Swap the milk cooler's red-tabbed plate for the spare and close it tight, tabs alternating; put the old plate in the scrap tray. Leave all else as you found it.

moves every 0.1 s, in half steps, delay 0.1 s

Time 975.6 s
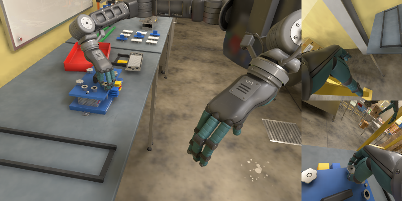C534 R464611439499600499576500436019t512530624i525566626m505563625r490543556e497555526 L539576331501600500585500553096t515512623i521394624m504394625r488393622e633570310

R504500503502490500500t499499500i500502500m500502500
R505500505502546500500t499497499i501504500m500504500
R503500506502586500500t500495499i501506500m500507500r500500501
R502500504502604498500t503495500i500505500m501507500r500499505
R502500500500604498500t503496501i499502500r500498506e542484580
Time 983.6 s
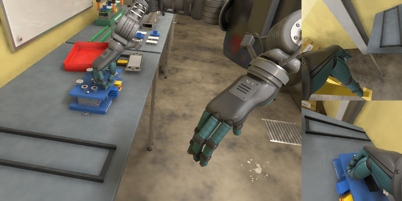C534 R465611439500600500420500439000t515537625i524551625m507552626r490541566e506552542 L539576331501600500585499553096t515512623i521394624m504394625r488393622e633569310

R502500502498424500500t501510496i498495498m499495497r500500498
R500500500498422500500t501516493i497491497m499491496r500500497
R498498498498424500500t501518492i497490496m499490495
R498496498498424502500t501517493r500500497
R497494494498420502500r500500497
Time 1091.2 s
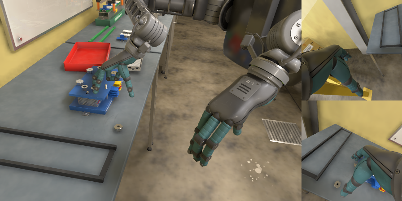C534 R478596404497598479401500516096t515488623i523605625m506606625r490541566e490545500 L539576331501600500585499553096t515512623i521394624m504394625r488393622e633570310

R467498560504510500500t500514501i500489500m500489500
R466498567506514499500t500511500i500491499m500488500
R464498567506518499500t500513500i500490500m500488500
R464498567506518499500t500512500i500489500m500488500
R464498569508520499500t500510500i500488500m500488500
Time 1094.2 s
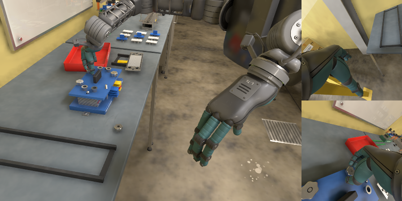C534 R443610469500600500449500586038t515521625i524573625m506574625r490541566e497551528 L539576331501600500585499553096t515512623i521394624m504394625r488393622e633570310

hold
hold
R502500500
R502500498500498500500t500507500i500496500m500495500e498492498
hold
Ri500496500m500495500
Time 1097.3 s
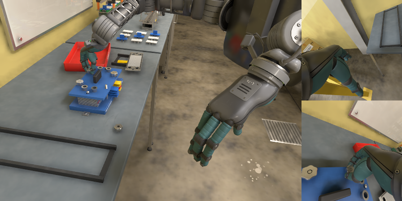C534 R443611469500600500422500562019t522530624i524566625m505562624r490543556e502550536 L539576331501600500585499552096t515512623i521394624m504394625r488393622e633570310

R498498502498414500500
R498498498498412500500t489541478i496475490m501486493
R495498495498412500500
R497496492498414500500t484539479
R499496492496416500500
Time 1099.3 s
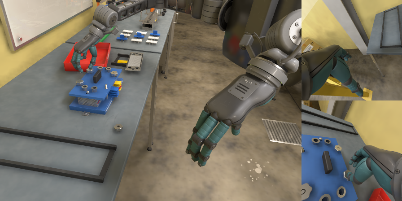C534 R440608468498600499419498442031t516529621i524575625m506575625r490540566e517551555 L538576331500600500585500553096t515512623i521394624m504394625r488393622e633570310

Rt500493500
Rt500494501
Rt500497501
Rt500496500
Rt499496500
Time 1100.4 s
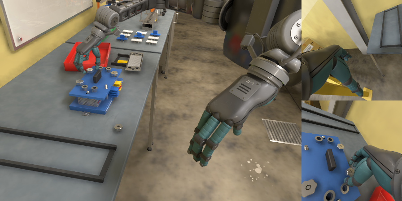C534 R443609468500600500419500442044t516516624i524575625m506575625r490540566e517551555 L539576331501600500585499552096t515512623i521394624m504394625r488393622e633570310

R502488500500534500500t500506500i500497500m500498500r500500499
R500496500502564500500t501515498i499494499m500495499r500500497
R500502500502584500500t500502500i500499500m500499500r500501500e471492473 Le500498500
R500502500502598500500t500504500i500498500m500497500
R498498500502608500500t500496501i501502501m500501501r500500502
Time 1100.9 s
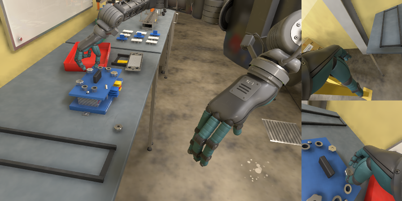C534 R443607469500600500402500478031t515524623i523571625m506571624r490540564e515550553 L539576331501600500585499553096t515512623i521394624m504394625r488393622e633570310

R498500500502612500500
R498500500502614500500t500498500i500502500e439496413
R500500500504614500500m500501500
R500502500504596500500
R502514500502552500500
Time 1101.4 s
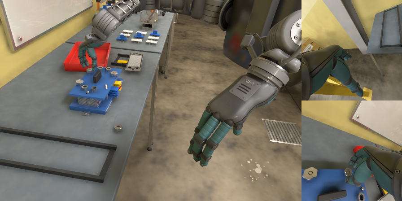C534 R443606469499600499430500571036t515521624i524573625m506572625r490540566e500549534 L539576331501600500585499553096t515512623i521394624m504394625r488393622e633570310

R502522502502516498500
R502522502
R500516500e498496498
R500508498500500500500
hold
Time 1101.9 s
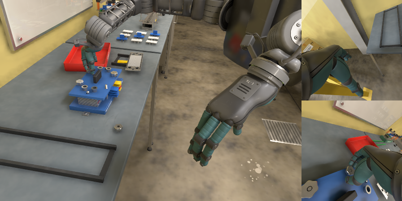C534 R443611469500600500448500585037t515521624i524573625m506573625r490540566e497550528 L539576331501600500585499552096t515512623i521394624m504394625r488393622e633570310

R500500500
Rt500505500i500495500m500495500
hold
Ri500495500m500495500
Rt500504500i500495500m500495500
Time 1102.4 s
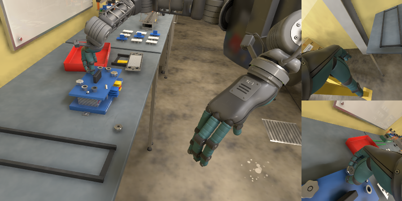C534 R443611469500600500448500585030t515524624i524569625m506569625r490540566e497550527 L539576331501600500585499553096t515512623i521394624m504394625r488393622e633570310

Ri500495500m500495500
Rt500499500i500495500m500499500
R500500500t500506499i500497499m500497499r500500499
Rt501515496i499494498m500494497r500500497
Rt502524492i498490496m500490495
Rt502522493r500500497
Rt501522493i498488496m500489496r500500497
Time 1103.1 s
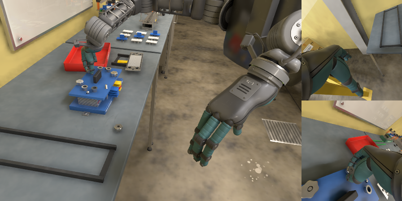C534 R443611469500600500448500585023t516528624i524565625m506565625r490540564e497550527 L539576331501600500585499553096t515512623i521394624m504394625r488393622e633570310

Rr500500497
Rr500500497
Rr500500497
hold
R500498500500494500500t502528490i498486496m499486495r500501497
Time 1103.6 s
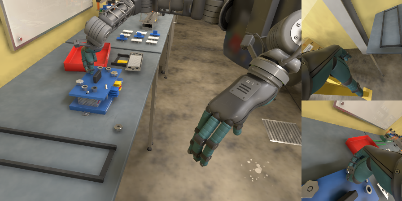C534 R443611469500600500448500585022t516528624i523565625m507565625r490540560e497550527 L539576331501600500585499553096t515512623i521394624m504394625r488393622e633570310

R500498500500480500500t502529489i498485495m499485494
R500498500500458500500
R500500500498428500500r500501499
R500500500498408500500
R502500500498400500500
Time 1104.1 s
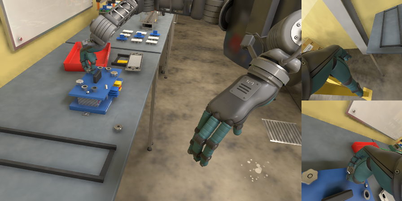C534 R443611469500600500425500566021t515528624i524565625m506565625r490541557e501550534 L539576331501600500585499552096t515512623i521394624m504394625r488393622e633570310

R502500500498398500500i498485495r500501499
R502500498498396500500
R502500498498400500500
R502498498496408500500
R500498498496416500500
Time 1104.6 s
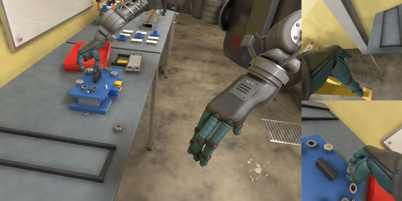C534 R443611469500600501402500479021t515529624i524565625m506565625r490543555e514551552 L539576331501600500585499552096t515512623i521394624m504394625r488393622e633570310

R500498498498422500500
R500498498498424500500
R500498498498426500500
R500498498500426500500
R500498498500424500500e473496477
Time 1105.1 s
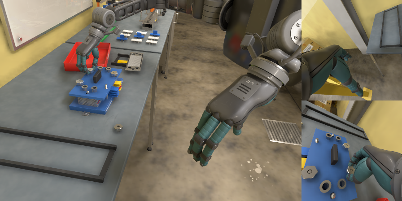C534 R443611469500600500440500420021t515528624i524564625m506565625r490543555e517551555 L539576331501600500585499553096t515512623i521394624m504394625r488393622e633570310

R500498498498420500500
R500498498498412500500
R500498498500404500500t504529488e449500442
R500498498500400500500
R500496498498410500500t503520494i498490497m500490496
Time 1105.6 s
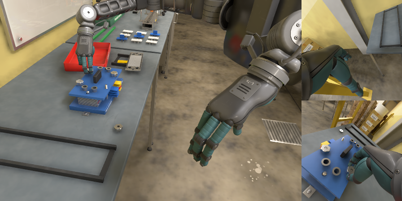C534 R443611469500600500513500401021t515528624i524564625m506565625r490543555e508551545 L539576331501600500585499553096t515512623i521394624m504394625r488393622e633569310

R500496498498446500500t500505499i499497499m500498499
R500498498500492500500t499499500i500501500m500502500
R502498500502550500500t498497500i500503500m500504500
R502500502502590500500t499495499i500506500m500507500r500500501
R502502502502602500500i500506500r500499505
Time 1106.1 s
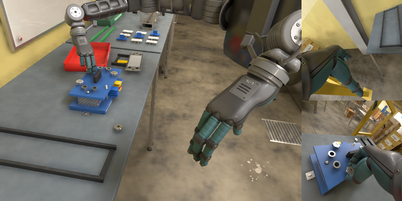C534 R443610468500600500538500408026t515525624i524566625m506566625r490543555e503552539 L539576331501600500585500552096t515512623i521394624m504394625r488393622e633569310

R502502500500598500500t500498500i500503500m500503500
R502500498500588500500r500499505
R502500500500580500500r500499505
R502502502500576498500r500499505
R502502500500574498500r500499504
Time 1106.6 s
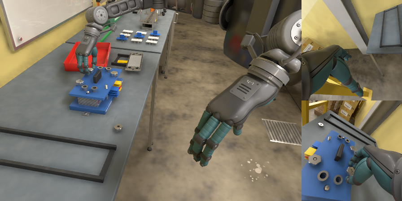C534 R443610469500600501456500410034t515522624i524571625m506571625r490541562e515550553 L539576331501600500585499553096t515512623i521394624m504394625r488393622e633569310

R500502500500574500500
R500500500500576500500
R500500500502582500500
R498500498502586500500e473496475 Le500500498
R498500498502594500500
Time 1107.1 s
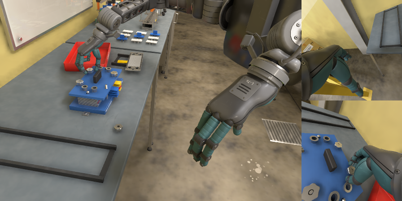C534 R443611469501600500409501459034t515522624i524571625m506571625r490540566e516551554 L539576331501600500585499553096t515512623i521394624m504394625r488393622e633569310

R496498502502604500500
R500500500502610500500
R500500500502612500500e438496417
R500500500504614500500t500504500i500495500m500495500
R498500500504614500500e447500408
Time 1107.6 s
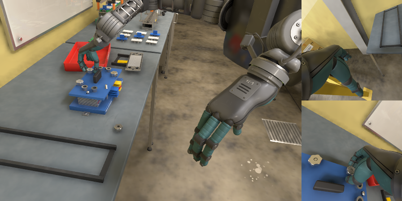C534 R443610469500600499413500550034t515522624i524571625m506571625r490540566e504549539 L539576331501600500585499553096t515512623i521394624m504394625r488393622e633569310

R500502498502596500500t500504500m500495500
R502500498502554500500t500499500i500495500m500495500
R502502502502518498500i500495500m501500500
Rt500502500i499499500m500498500
R502502498t501515497i498495498m500494497r500500499
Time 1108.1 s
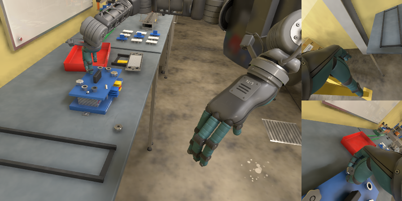C534 R443610469499600500462499593026t515524624i524564626m506566626r490540566e496550524 L539576331501600500585499552096t515512623i521394624m504394625r488393622e633569310

R502502498500482500500t502517496i498494498m500493497r500500497
R502502500498440498500t501513497
R502500502498404498500t501514496i499491497m500493497r500500497e535492574
R502500500498390500500t501516495i499490497m499491497r500500497 Le500506500
R502500500498388500500t500519494i499489496
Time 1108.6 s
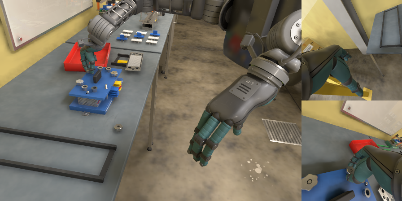C534 R443610469500600500430500571022t516527624i523565625m506565625r490540563e500549533 L539576331501600500585499552096t515512623i521394624m504394625r488393622e634569310

R502500500498386500500t501521493i498488496m500490496r500500497
R502498500498390500500t501522492i498487495m500489495r500501497
R502498500496400500500i498487496
R502498498496408500500t501522493r500501498
R502498498498414498500t501521493r500501498
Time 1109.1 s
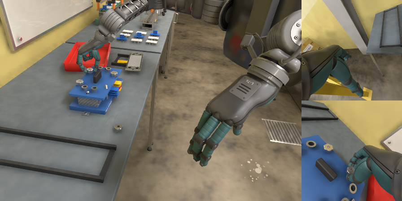C534 R443610469500600501402500480021t515529624i524565625m506565625r490541558e514550552 L539576331501600500585499552096t515512623i521394624m504394625r488393622e633570310

R500498498498420498500
R500498500496424500500
R500498500498426500500
R500498500498426500500
R500496498498426500500e475494477 Le500500500
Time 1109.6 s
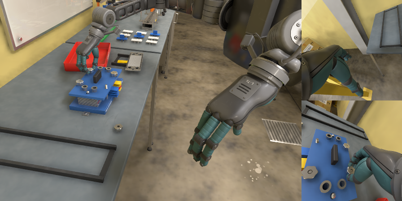C534 R443610469500600500441500420021t514528624i524564625m506565625r490542556e517551555 L539576331501600500585499553096t515512623i521394624m504394625r488393622e633570310

R498496498498420500500
R498496498500410500500t502520493i498489496m500490496r499501499
R498496498500402502500t502521493
R498496498498394502500t502522493i498488496m500489496
R500496498498410500500t501513497i499493498m500494498e449498430
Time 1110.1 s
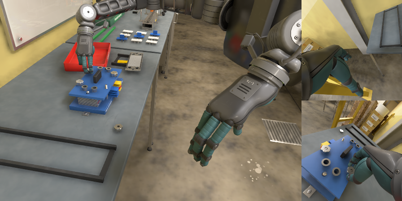C534 R443610469500600500514500401021t514528624i524564625m506565624r489543555e507550544 L539576331501600500585499553096t515512623i521394624m504394625r488393622e633570310

R500496498500450500500t500501500i500499500m500499500r501499501
R500496498502504500500t499498500i500502500m500502500
R500500500502560500500t499497499i500504500m500505500
R500500502502594500500t499497499i500505500m500506500
R502500504500600500500m500504500
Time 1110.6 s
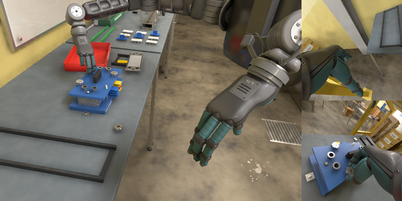C534 R443610468500600500535500406027t514524624i524566625m506566625r490542556e504550539 L539576331501600500585500552096t515512623i521394624m504394625r488393622e633570310

R502500500498594500500i500503500r500499503
R500502498498586500500m500501500r500499505
R500502500500578500500t501500501r500499505
R502502500500574498500r500499506
R502500500500574498500r500499505
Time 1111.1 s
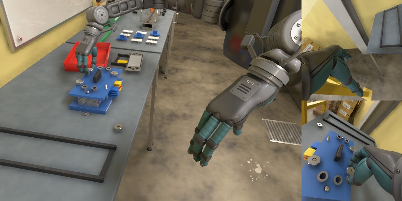C534 R443610469500600500455500411033t514522624i524571625m506571625r490541561e516550553 L539576331501600500585499553096t515512623i521394624m504394625r488393622e633570310

R502500500502574500500
R500500500502576500500
R500502500500580500500
R498500500500584500500e473494477
R498500500502590500500
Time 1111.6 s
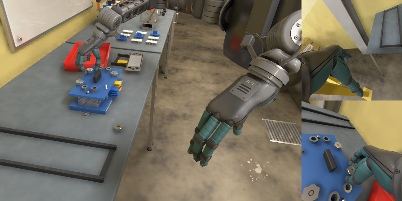C534 R443610469500600500408500460033t515522624i524571625m506571625r490540566e516551554 L539576331501600500585499553096t515512623i521394624m504394625r488393622e633570310

R498500498502602500500e447490444 Le500498500
R500502498502610500500
R498496500502612502500
R498500502504612500500t500505500i500496500m501496500e443494410 Le500502500
R498500500504612498500
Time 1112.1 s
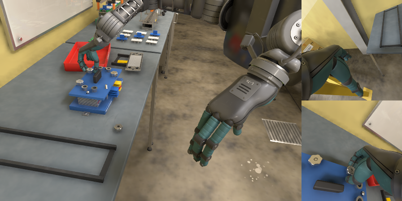C534 R443610469499600499413500549033t515522624i524571625m506571625r490540566e504549539 L539576331501600500585499553096t515512623i521394624m504394625r488393622e633569310

R500498498502592500500t500505500i500496500
R502500498502550500500t501500500i500496501m500496501
Rt500499500i500496500m500501500
Rt500504499i499499499m500499499
Rt501514497i499495498m499495498r500500498
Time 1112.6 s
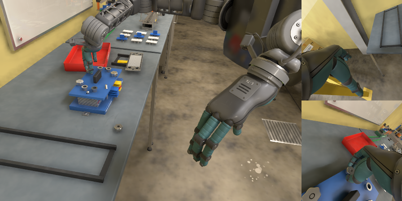C534 R443610469499600500459499591026t515525625i524566626m507567626r490540566e496549525 L539576331501600500585499552096t515512623i521394624m504394625r488393622e633570310

Rt501516496i499494498m499494498r500500497
Rt501512497
Rt501513496i498492498m500494498r500500497
R500502502t502516495i498491497m500493497r500500497
hold
Rt502517495m500492497r500500497
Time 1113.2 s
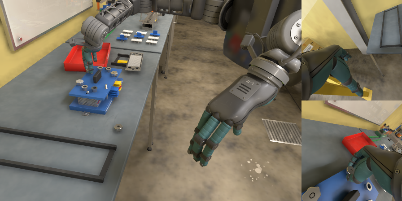C534 R443610468500600500458500591022t515529624i524565625m506566624r490540561e496549525 L539576331501600500585499553096t515512623i521394624m504394625r488393622e633570310

Ri499491498m500493498
R502500500500496500500t501516495r500501497
R502500500500460500500
R502500502498416498500t501514496i498492498m500494498
R502502502498394498500r499501499e548494583
R502502500498390500500t501516496m500493498
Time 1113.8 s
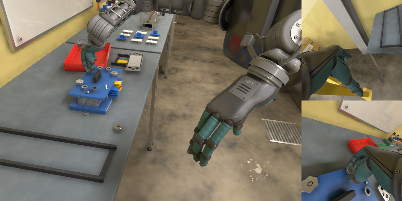C534 R443610469500600500434500575022t515529624i524565625m506565625r490541557e499549532 L539576331501600500585499552096t515512623i521394624m504394625r488393622e633570310

R502502498498388500500t500518495i499490497r500501499
R502502498498388500500t500519494i499489497m500492497r500501499
R502500498496396500500
R502500498496406500500i498490497r500501500
R502500498498412500500
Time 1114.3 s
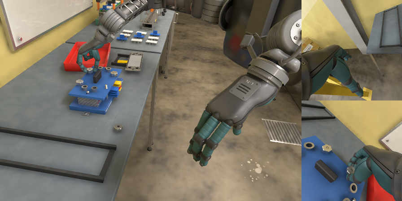C534 R443610469500600501401500485021t514529624i524565625m506566625r490543556e513550551 L539576331501600500585499552096t515512623i521394624m504394625r488393622e633569310

R502500498498418500500
R502500498498424500500
R500500498498426500500t503516496i499491498
R500500498498426500500t503518494i498490497
R500500498498426500500t503517495i499492497
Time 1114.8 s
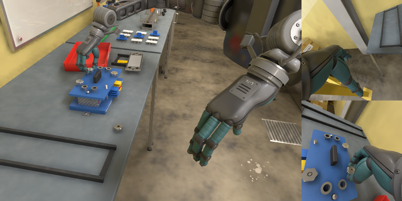C534 R443610469500600500437500422021t514529624i524565625m506566625r490543556e517550555 L539576331501600500585499553096t515512623i521394624m504394625r488393622e633569310

R500500498500422500500t503519494i498491497e470494471 Le498500500
R500500498500414500500t502514496i499494498m500494498
R500498498500408500500t501515496i499493498
R502498498498400500500t501517495i499492498m500493498
R502498496498398500500t500514496i499493498m500494498
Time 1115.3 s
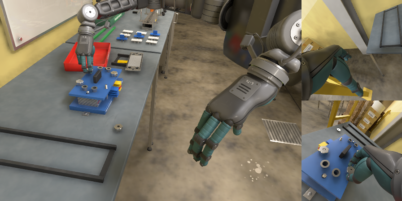C534 R443610469500600500506500400022t515528624i524565625m506565624r490543556e509550546 L539576331501600500585499553096t515512623i521394624m504394625r488393622e633570310

R502498496498432500500t500505499i499498499m500498499
R502500498500480500500t500499500i500501500m500501500
R502500500502538500500t500498500i500504500m500504500e518492532
R502500500502582500500t500497500i500505500m500505500
R502502502502600500500
